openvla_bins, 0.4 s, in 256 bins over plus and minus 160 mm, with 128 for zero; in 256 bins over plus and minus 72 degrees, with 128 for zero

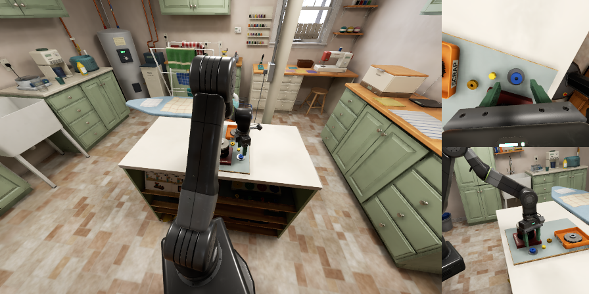R 123 15 860, 4 73 68, 26 65 -72, 64. Camera 669, 0 -74 -67

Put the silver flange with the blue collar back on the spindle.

129 142 140 127 126 131 154
